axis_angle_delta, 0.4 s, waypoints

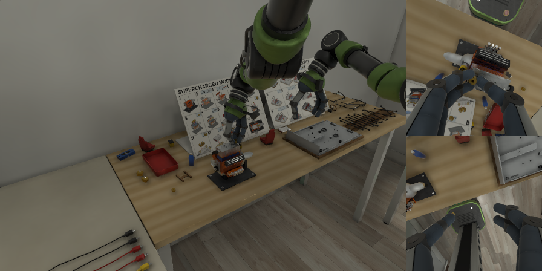R 445 -268 1011, 0 0 -100, -24 -97 0, 65, tips 0 -42 145, 12 40 146, -12 40 146. L 537 -26 940, -1 -1 -100, -26 97 -1, 1, tips 0 11 146, 12 -8 146, -12 -7 146. Base. Camera -102 480 1421, 75 -44 -50, -52 -85 -3

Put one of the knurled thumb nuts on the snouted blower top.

right position: 0.0 0.0 0.0; rotation: -0.93 -0.36 0.03 0.1; gripper: 6.5; thumb: 0.0 0.0 0.0; index: 0.0 0.0 0.0; middle: 0.0 0.0 0.0
left position: 0.2 0.1 0.0; rotation: 0.01 -0.09 -1.00 61.5; gripper: 0.0; thumb: 0.0 -0.9 -0.4; index: 0.0 0.6 -0.2; middle: 0.0 0.5 -0.2
base: 0.0 0.0 0.0
